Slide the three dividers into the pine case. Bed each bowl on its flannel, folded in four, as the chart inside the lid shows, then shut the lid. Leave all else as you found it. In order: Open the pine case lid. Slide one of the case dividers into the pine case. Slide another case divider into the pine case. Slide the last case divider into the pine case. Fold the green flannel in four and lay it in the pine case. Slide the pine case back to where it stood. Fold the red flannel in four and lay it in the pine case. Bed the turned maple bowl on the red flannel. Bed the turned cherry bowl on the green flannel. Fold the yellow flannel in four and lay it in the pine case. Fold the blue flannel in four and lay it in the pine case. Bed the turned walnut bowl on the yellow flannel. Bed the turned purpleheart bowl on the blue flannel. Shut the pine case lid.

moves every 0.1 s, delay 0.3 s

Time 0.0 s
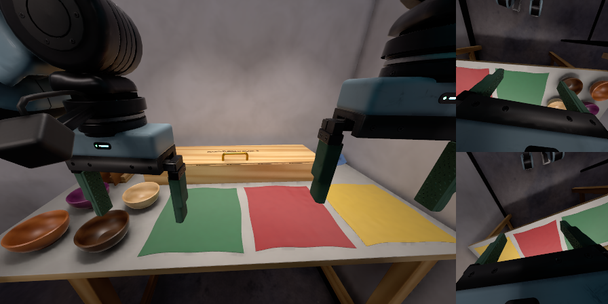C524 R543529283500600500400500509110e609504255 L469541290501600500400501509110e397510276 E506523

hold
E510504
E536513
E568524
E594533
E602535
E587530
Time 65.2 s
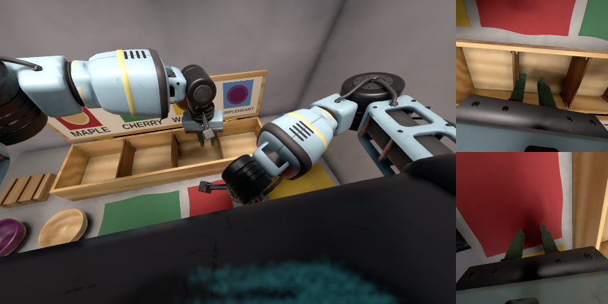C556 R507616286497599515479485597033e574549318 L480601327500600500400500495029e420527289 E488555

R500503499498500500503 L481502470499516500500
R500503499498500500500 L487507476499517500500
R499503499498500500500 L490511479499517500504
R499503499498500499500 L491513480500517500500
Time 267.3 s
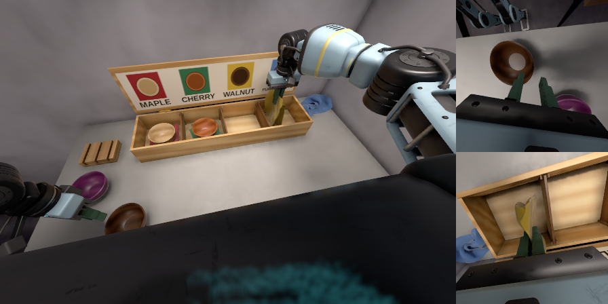C556 R550602386500600500402500479004e583538317 L407613271517599498402517509031e358545208 E488555

R478508496501500496500
R477510495501500495500
R476512495501500495500
R476514495501500495500
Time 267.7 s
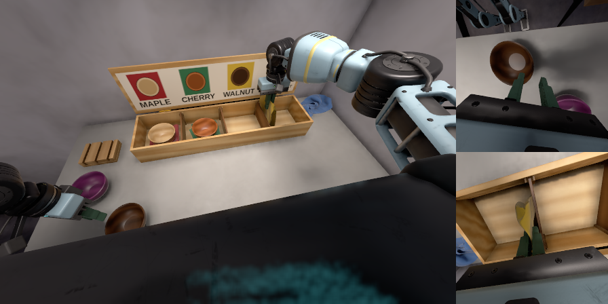C556 R542607384503600501402503479004e579540318 L407613271517599498402517509031e358545208 E488555

R476515495501500495500
R476517495501500494500
R475517495501500494500
R476517496501500494500
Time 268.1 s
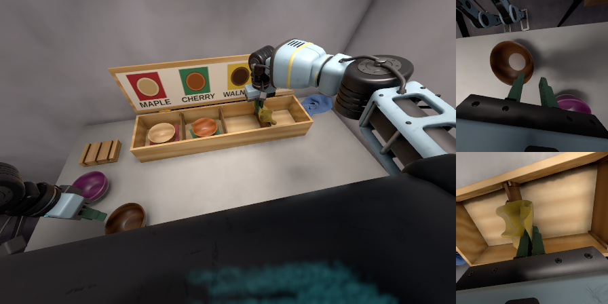C556 R531612382510599502403510480004e569542319 L407613271517599498402517509031e358545208 E488555

R478516496502500495500
R480516496502500495500
R483515497501500495500
R485512497501500496500
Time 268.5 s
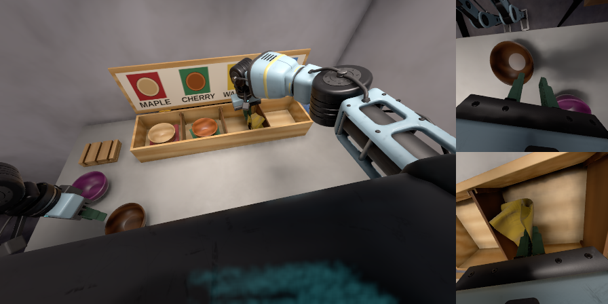C556 R521619380519598503404519480004e555547318 L407613271517599498402517509031e358545208 E488555

R488510497501499497500
R491508498
R494507499
R497503500
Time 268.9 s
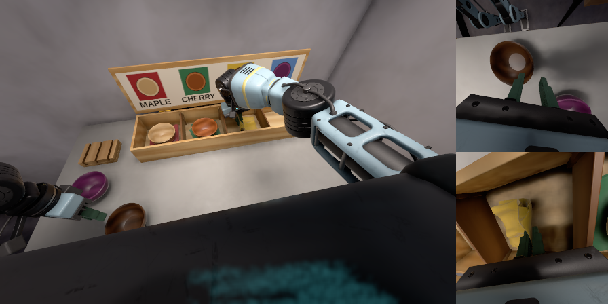C556 R513626378526596505406526480004e542552315 L407613271517599498402517509031e358545208 E488555

hold
hold
hold
hold
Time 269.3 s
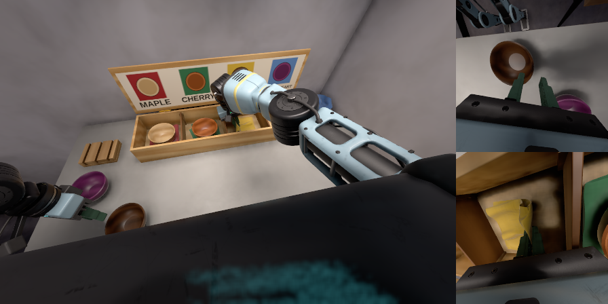C556 R510628377527596506406528480004e537555312 L407613271517599498402517509031e358545208 E488555

hold
R500500501
hold
hold
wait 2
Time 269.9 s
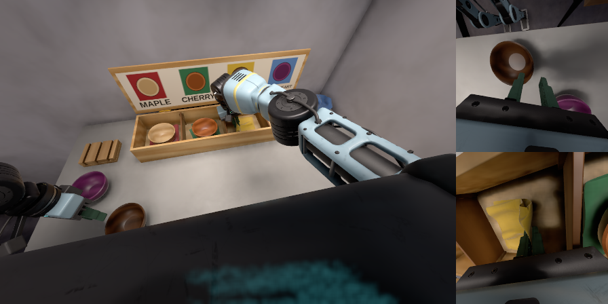C556 R510628378527596506406528480004e536555312 L407613271517599498402517509031e358545208 E488555

hold
R499500500500500500513
R499500500500500500514
R498498500499500501500
R496494499499500503500
R494491499499500505500
R495488499499501507500
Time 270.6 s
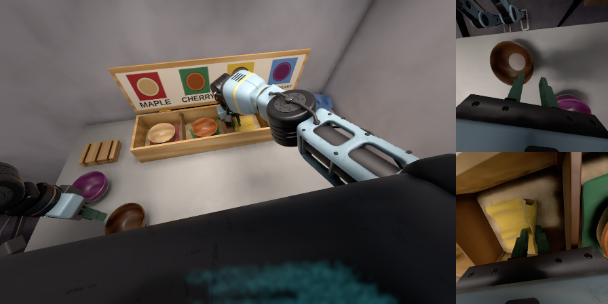C556 R510628378527596506406528480018e535556312 L407613271517599498402517509031e358545208 E488555

R494485499498501509500
R495481499498500509500
R499476499498500509500
R504471498498500508506
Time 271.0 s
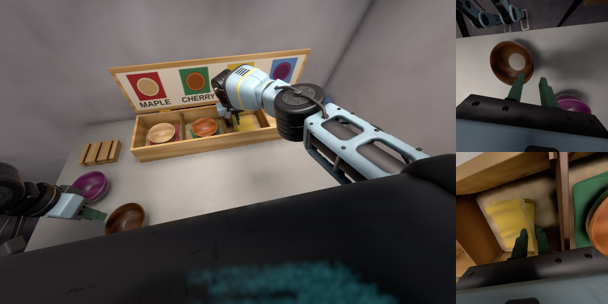C556 R508625377520598504404521480018e540552314 L407613271517599498402517509031e358545208 E488555

R512465495499500507500e540474507
R519463491499500506506e546472505
R524468490499500504500
R523476491499500503500
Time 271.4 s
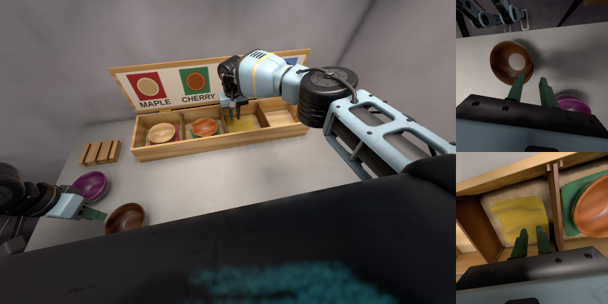C556 R507614377507600501402507480024e552545318 L407613271517599498402517509031e358545208 E489555

R514487495
hold
hold
R500500500
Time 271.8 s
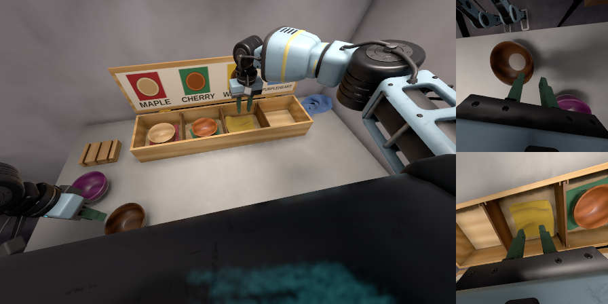C556 R516600373500600501402501479030e571535319 L407613271517599498402517509031e358545208 E488555

hold
R502500500
R510500500500501500500
R521500499501502500503
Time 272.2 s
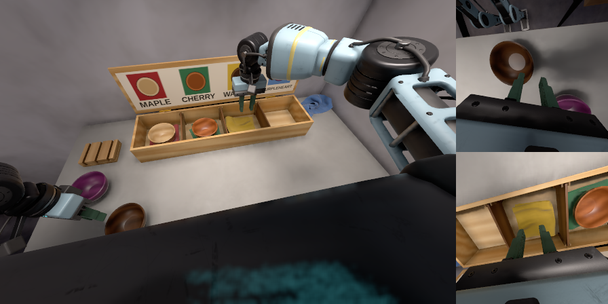C556 R518599372500600500402500479030e573534318 L407613271517599498402517509031e358545208 E489555

R534499497502503501500
R544499496502504501503
R547500496502505500500
R547501496503505500500
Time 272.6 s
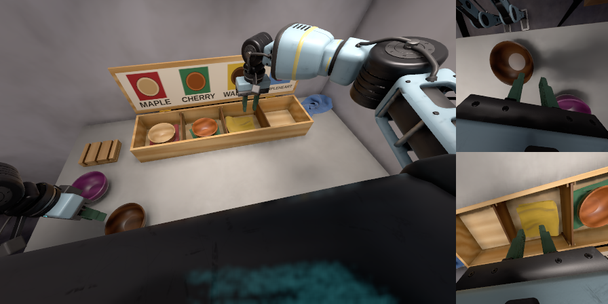C556 R522599372500600501402500481031e577534318 L407613271517599498402517509031e358545208 E489555

R547502497504505500500
R548504496504506500500e537498482
R547505496503506500500e534498481
R547505496503506500503
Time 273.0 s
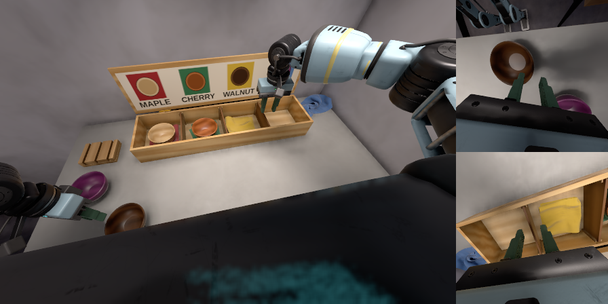C556 R542599371499600505401500488034e596533313 L407613271517599499402517509031e358545208 E488555

R547506496504506499500
R547504496504506499500
R548506496504506500500
R547506496504506500500
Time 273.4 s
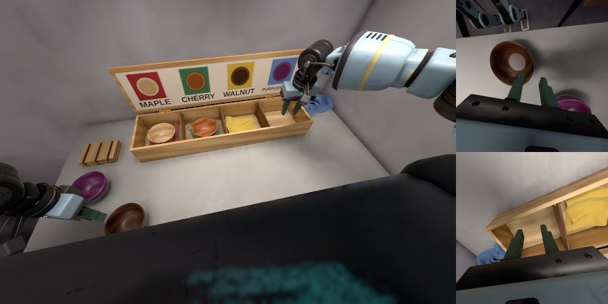C556 R563601369500599511400500497037e612533304 L407613271517599498402517509031e358545207 E488555

R547505496504507500500
R547505496504506500503
R547506496503506499500e518501477
R546506496503506499500e515500480
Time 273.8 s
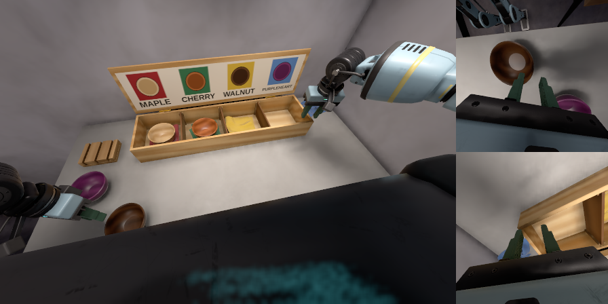C556 R584603368502599517400501506037e624535294 L407612271517599499402517509031e358545207 E488555

R537504497503505500500
R527503498502504500500
R514500500
hold
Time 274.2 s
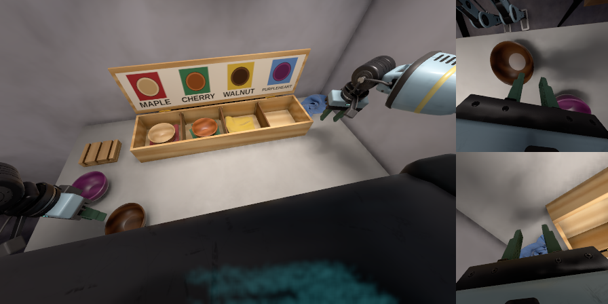C556 R605606367504597522401500516040e632537285 L407613271517599499402517509031e358545208 E488555

hold
hold
hold
R500500499
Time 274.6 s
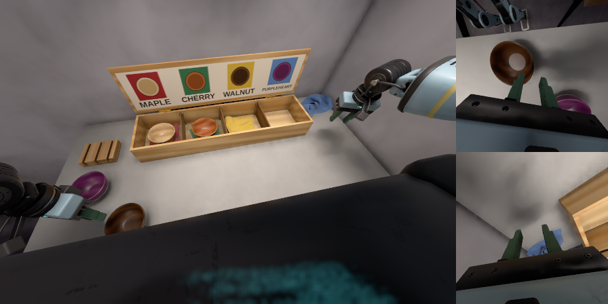C556 R612606366504597524402500519040e634537281 L407612271517599498402517509031e358545207 E488555

hold
hold
hold
B504499500
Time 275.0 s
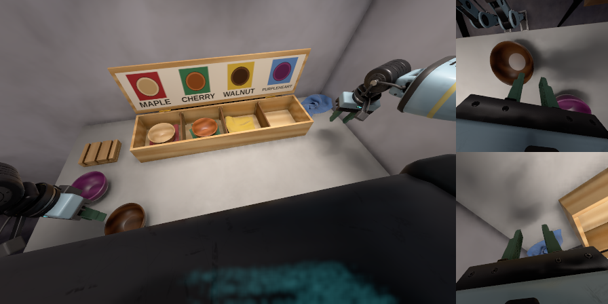C556 R612606366505597524402500519040e635537281 L407612271517599498402517509031e358545207 E488555

B515498500
B530496500
R499503504500500500500 B544494499
B552493499
B554493499
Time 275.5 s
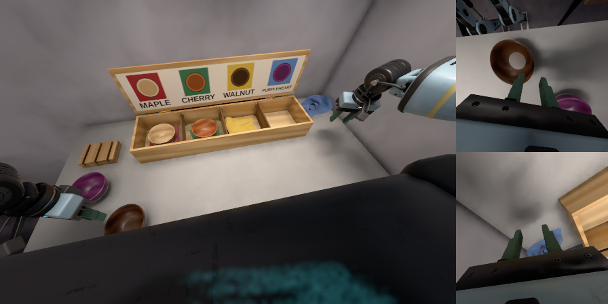C555 R612606366505597524402500519040e634537283 L407612272517599499402517509031e358545209 E488555

B551493500
R500499499 B542494500
B529496500
B513498500
